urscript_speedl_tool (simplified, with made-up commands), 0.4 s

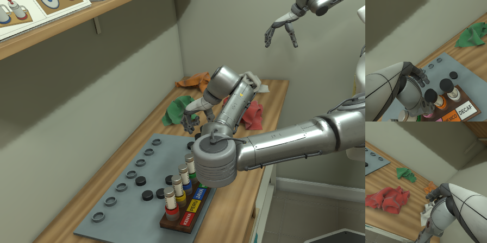R 379 500 1492, 0 100 0, -87 0 49, 104, tips 9 -10 133, 25 112 135, 7 113 135, -11 113 131. L -14 633 1056, 0 100 0, 93 0 -36, 49, tips 13 -17 134, 26 -83 135, 7 -83 135, -11 -45 64. Base. Camera 1602, -6 49 87, 99 12 0

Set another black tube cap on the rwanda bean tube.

right: speedl(in_tool([-0.001, 0.000, 0.000, 0.00, 0.00, 0.00]), a=5)
right: rq_move(0)
right: set_thumb([0.000, 0.000, 0.000])
right: set_index([0.000, 0.000, 0.000])
right: set_middle([0.000, 0.000, 0.000])
right: set_ring([0.000, 0.000, 0.000])
left: speedl(in_tool([0.149, -0.117, -0.015, 0.00, 0.00, -0.06]), a=5)
left: rq_move(126)
left: set_thumb([0.000, 0.000, 0.000])
left: set_index([0.000, 0.000, 0.000])
left: set_middle([0.000, 0.000, 0.000])
left: set_ring([0.000, 0.003, 0.010])
set_base([0.000, 0.000, 0.000])
